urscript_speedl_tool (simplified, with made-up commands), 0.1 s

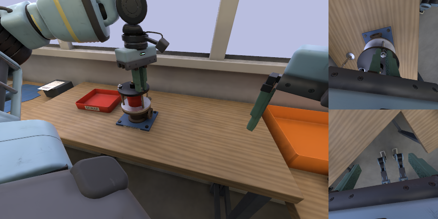R 196 150 128, 0 100 0, 70 0 -71, 110. L -77 192 397, 0 100 0, -67 0 -75, 12. Camera 357, 0 58 81, 100 0 0

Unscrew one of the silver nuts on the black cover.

right: speedl(in_tool([0.000, 0.001, 0.000, 0.00, 0.00, 0.00]), a=5)
right: rq_move(0)
left: speedl(in_tool([0.001, 0.000, 0.000, -0.01, -0.01, -2.26]), a=5)
left: rq_move(254)
